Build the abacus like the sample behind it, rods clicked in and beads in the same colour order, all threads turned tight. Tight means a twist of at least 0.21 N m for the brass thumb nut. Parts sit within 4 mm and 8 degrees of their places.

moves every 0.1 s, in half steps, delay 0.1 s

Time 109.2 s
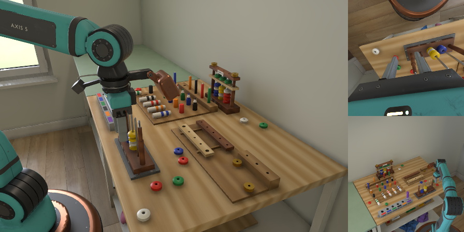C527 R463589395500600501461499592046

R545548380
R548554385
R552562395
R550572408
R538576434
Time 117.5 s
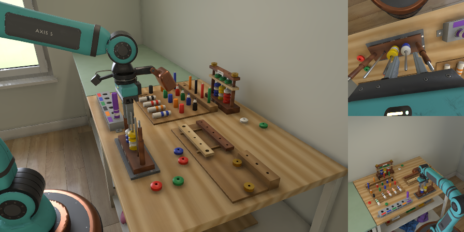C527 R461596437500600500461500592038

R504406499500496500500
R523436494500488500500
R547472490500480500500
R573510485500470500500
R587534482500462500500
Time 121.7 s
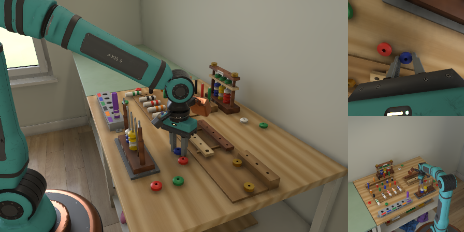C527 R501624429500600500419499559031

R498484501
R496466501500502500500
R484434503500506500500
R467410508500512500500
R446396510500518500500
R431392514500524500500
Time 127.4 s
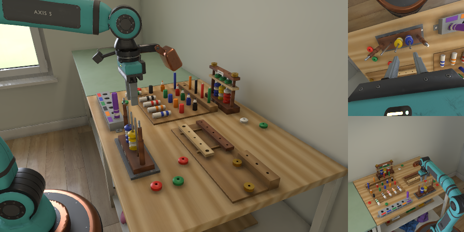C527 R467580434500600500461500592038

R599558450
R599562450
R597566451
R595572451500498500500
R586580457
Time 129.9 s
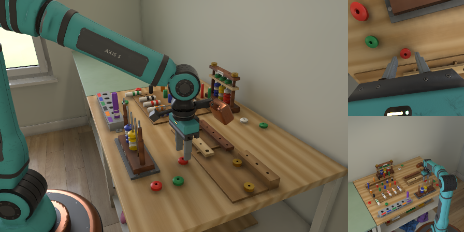C527 R504618416499600500459500591046

R497530499
R498524501
R498516501
R496508501
hold
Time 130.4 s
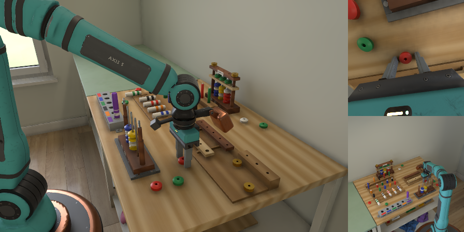C527 R504624416499600500459500591046

hold
R498498501499500498460
R498498501499500498460
R498498501500500500464
hold
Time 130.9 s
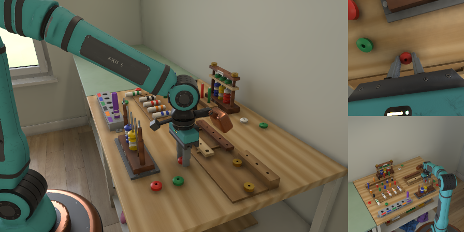C527 R504625416500600500459500591029

hold
hold
R498484501
R496468499
R487438500
R473414501
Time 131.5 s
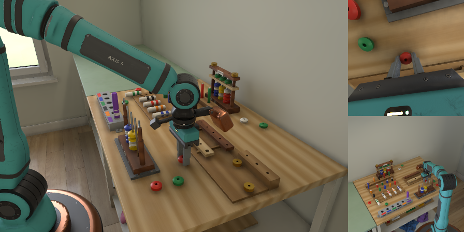C527 R504623416500600500459500591029

R456396501
R441392502
R429394502
R422398502500502500500
R416402502
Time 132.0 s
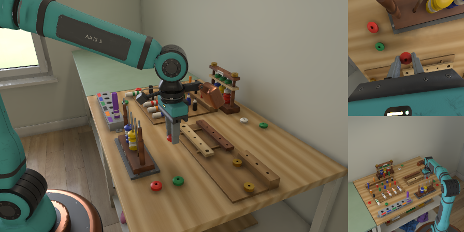C527 R494602416500600500459500591029

R413406501
R413414501
R418426502
R430458501
R448488502500502500500
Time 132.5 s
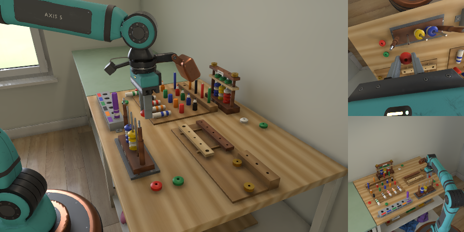C527 R476581416500600500460500592029

R468512501
R485516501
R496512499
hold
R499500498500500500500
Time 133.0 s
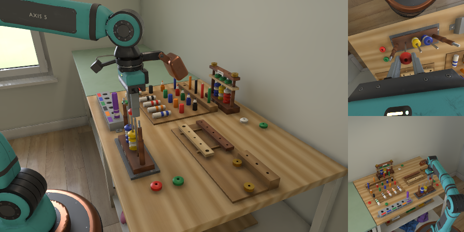C527 R469582417500600500461500592029

hold
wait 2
R498502501
R498508501
R497512499
R499514498
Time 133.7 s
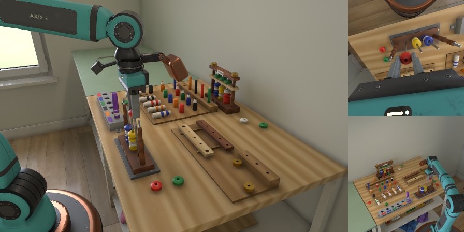C527 R469583417500600500461500592029

R497514499
R498518501
R498524501
R499532498
R497542499
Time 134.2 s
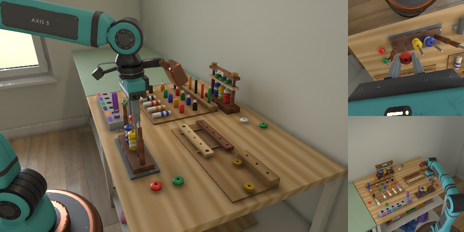C527 R469587417500600500461500592029

R497552499
R498554501
R498550501
R498540501
R497528499500500500510
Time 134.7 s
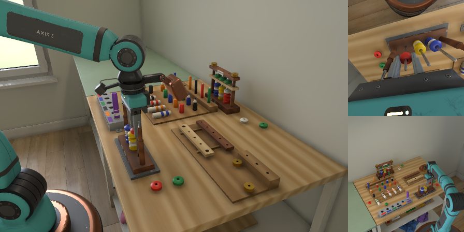C527 R469598417500600500461500592029

R497514499500500500509
hold
hold
hold
hold
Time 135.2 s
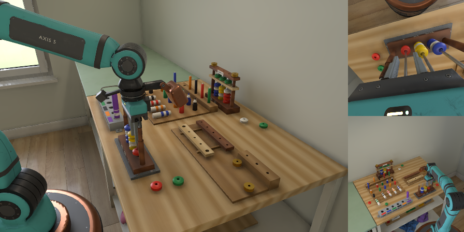C527 R469602417500600500461500592038

hold
R500484500
R500466500
R498432501
R496406499
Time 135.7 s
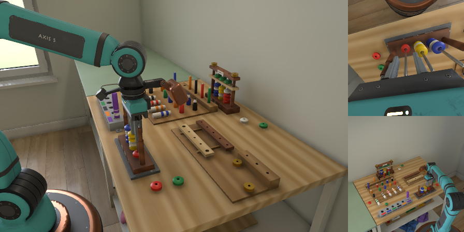C527 R469600417500600500461500592038

R497388499
R501388497
R511410494
R525442487
R548492473
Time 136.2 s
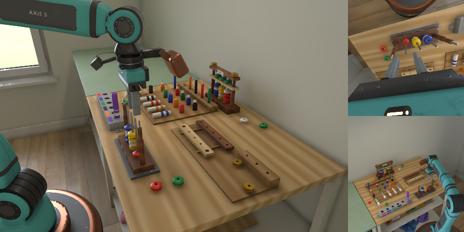C527 R470578416500600500461500592038

R565534456500500500508
R567566438
R559580426
R538586416
R522592414
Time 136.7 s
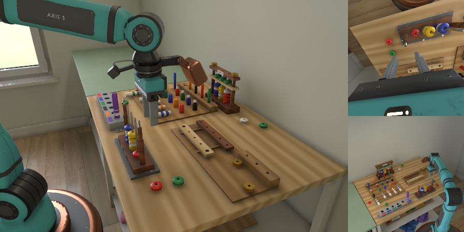C527 R483585406500600500461499592046

R505598418
R496600429
R490594448
R491580467
R495558485
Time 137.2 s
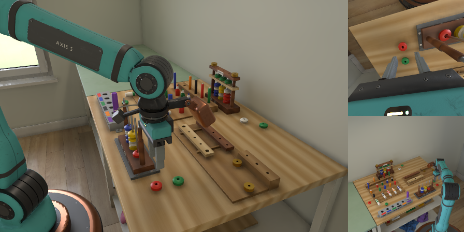C527 R485607389500600501461499592046

R496536495
R498516501
R496506501500502500500
hold
hold
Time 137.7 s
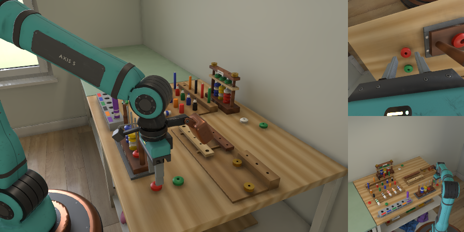C527 R485616387500600500461500592046

R498496501
R498498501
R498506501
R498518501
R500530500
R500534500
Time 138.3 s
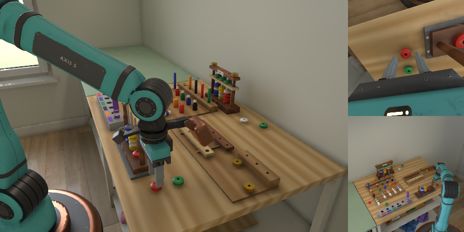C527 R485618387500600500462500592046

R498532501
R496526501
R496516499
hold
hold
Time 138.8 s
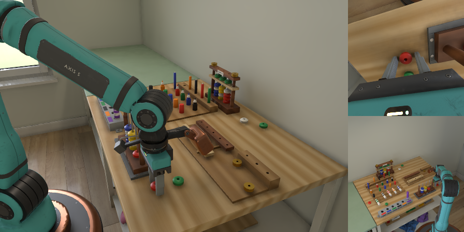C527 R485624387500600500462500592046

R498498501
R498498501500500500460
R498498501500500500460
R498498501500500500464
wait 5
R498484501
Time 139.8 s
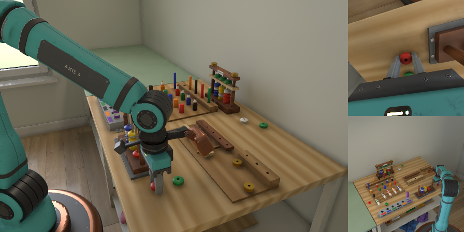C527 R485624387500600500462500592031

R501468502
R507440513
R514420527
R522406545
R530402560
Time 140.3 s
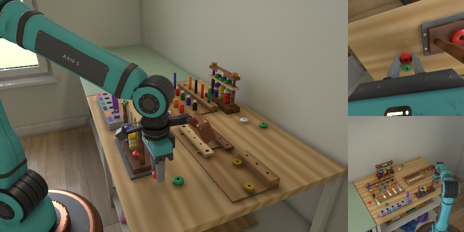C527 R487614390500600500462500592031

R530404574
R523410583
R499414587
R474416583
R444418569502498499500
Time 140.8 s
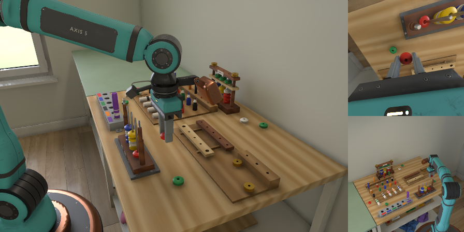C527 R491594407500600500462500592031

R424420550
R411430529
R410444517500500500500
R426476507
R448506502
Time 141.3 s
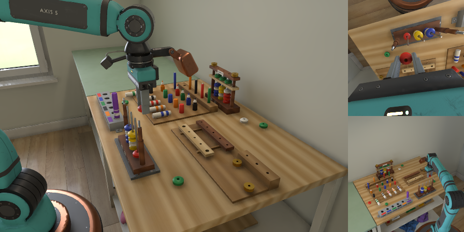C527 R474578416500600500461500592031

R470524500
R487524498
R496514499
hold
hold
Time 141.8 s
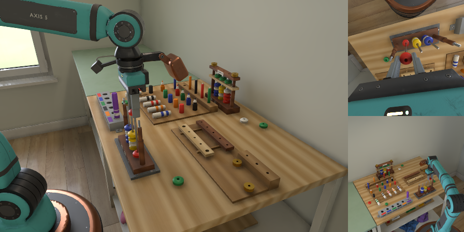C527 R469582417500600500461500592031

hold
R497502499
R497506499
R497510499
R498512501
R498516501
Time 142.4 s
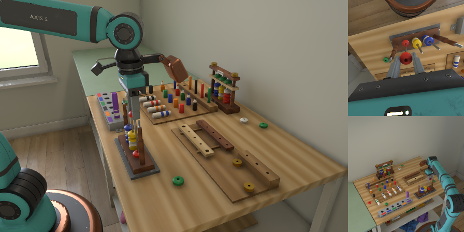C527 R469584416500600500461500592031

R498518501
R497524499
R499532498
R499544498
R497552499
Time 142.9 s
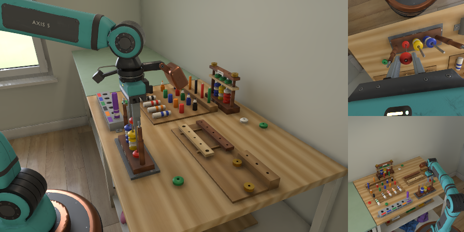C527 R469589416500600500461500592031

R498556501
R498550501
R498540501
R497526499500500500510
R497514499500500500507
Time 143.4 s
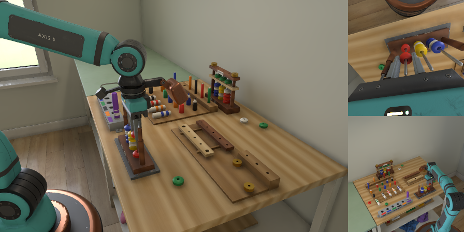C527 R469601417500600500461500592031

hold
hold
hold
hold
hold
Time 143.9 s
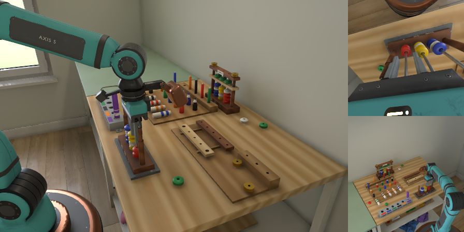C527 R469602416500600500461500592038

R498484501
R498466501
R497436499
R497410499
R497392503
R496390514
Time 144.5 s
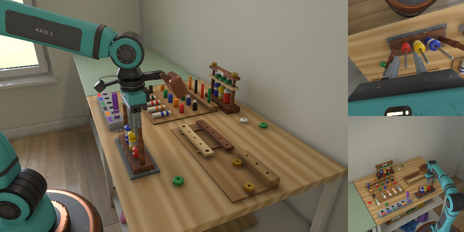C527 R469593416500600500461500592038

R493410545
R489438578
R485472614
R482498636500500500508
R480516647
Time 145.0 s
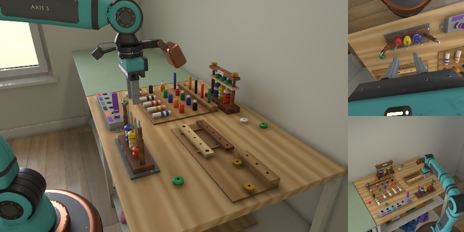C527 R468575429500600500461500592038

R479526650
R479528650
R479530650
R479530650
R479530650503502501500
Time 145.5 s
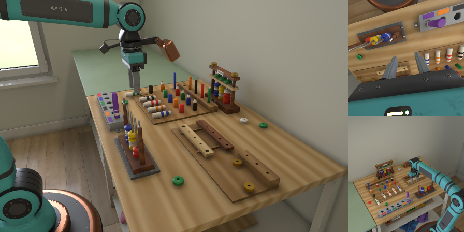C527 R463580462500600499461501592046

R481530649
R481530649
R481530649
R479532652
R479530652
